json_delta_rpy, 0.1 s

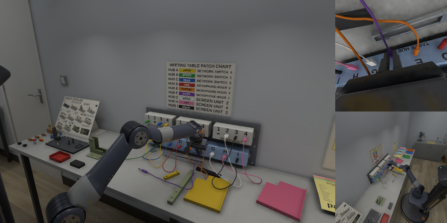R 739 -264 68, 52 -1 -85, 1 100 0, 12. Base. Camera -267 -582 640, 85 44 -29, 46 -89 -1

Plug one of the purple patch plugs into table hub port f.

{"arm": {"position": {"x": 5.9, "y": -0.2, "z": 0.5}, "grip": 0.00}}
